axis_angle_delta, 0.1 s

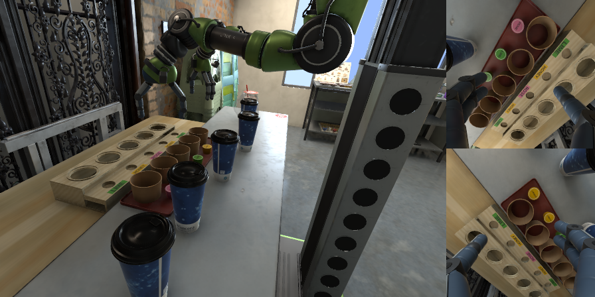R 487 -156 228, 0 0 -100, -85 52 0, 98, tips 0 -59 146, 12 57 147, -12 56 147. L 493 158 228, 0 0 -100, 87 49 0, 97, tips 0 58 146, 12 -56 147, -12 -56 147. Base. Camera 166 746 438, 20 -88 -43, -96 -26 7

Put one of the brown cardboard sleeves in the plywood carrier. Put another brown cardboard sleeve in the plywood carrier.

right position: 0.0 0.0 -0.5; gripper: 9.8; thumb: 0.0 0.0 0.0; index: 0.0 0.0 0.0; middle: 0.0 0.0 0.0
left position: 0.0 -0.1 -0.5; gripper: 9.8; thumb: 0.0 0.0 0.0; index: 0.0 0.0 0.0; middle: 0.0 0.0 0.0
base: 0.0 0.0 0.0
